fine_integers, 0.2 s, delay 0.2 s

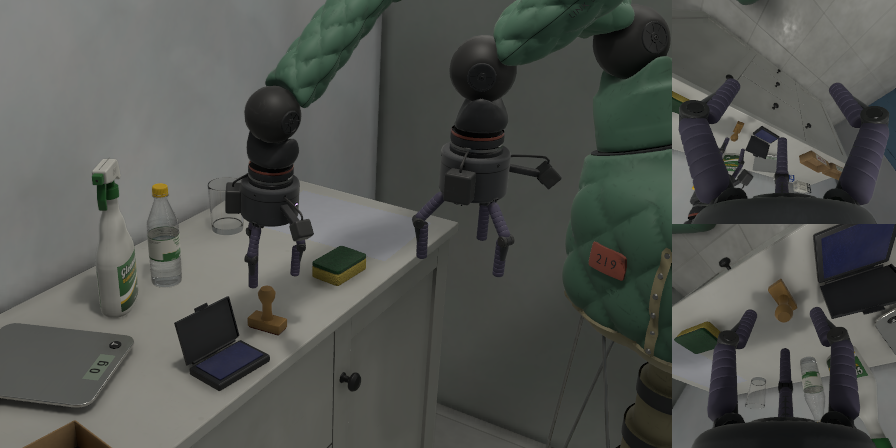R 635 -293 105, 2 -7 -100, 85 52 -2, 68. L 495 -18 208, 0 0 -100, 0 100 0, 102. Camera 1171 713 708, -50 -76 -42, -84 54 2
63527,-29334,10459,15125,26973,-833,6791,49467,-1838,20800,0,-31394,-29,10200

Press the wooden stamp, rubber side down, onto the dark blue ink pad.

63587,-29758,5832,15250,26923,-831,5595,49489,-1820,20789,6,-31404,-12,10199
